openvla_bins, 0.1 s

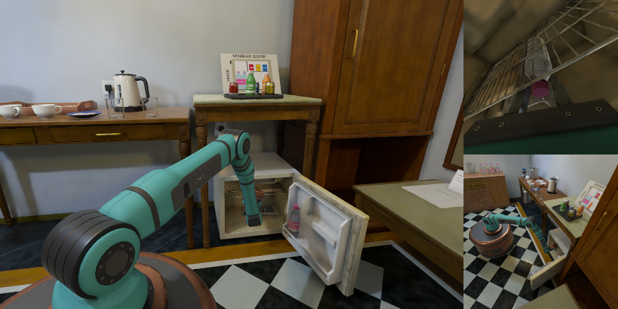R 120 230 1456, -3 -60 80, -92 -30 -26, 43. Base. Camera 967, 0 -95 -31

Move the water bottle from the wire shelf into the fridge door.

128 128 128 128 128 128 100 128 128 128
